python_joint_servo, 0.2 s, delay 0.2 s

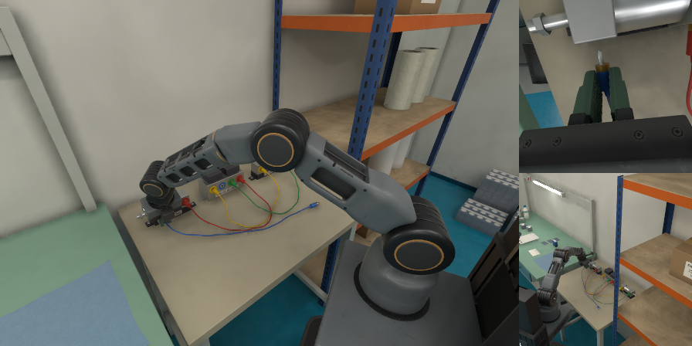R joints -9 52 70 -18 42 45, 686 63 857, 32 -16 -93, -41 -91 1, 13. Torso joints 451. Base. Camera 162 456 1383, 38 -76 -53, -89 -45 -1
arm.servo_j([-0.162, 0.906, 1.221, -0.313, 0.737, 0.783])
arm.gripper.move(0.013)
torso.move(0.451)
base.move(0.000, 0.000, 0.000)

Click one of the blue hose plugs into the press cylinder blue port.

arm.servo_j([-0.142, 0.968, 1.111, -0.284, 0.777, 0.736])
arm.gripper.move(0.000)
